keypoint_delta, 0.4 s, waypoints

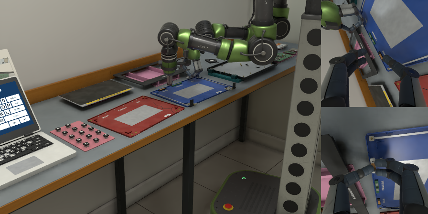R 136 584 1737, -2 100 0, 69 1 -73, 1, tips 0 -10 129, 12 8 131, -12 9 131. L 41 514 1554, 8 64 76, -7 77 -64, 36, tips 0 28 145, 12 -26 146, -12 -26 146. Base. Camera 605, 0 39 92, 100 1 0

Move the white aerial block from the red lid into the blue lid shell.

R499505497503499499497499506t500505497i500495497m500496498 L500500500500503497501497503t500500500i500500500m500500500 B500500500
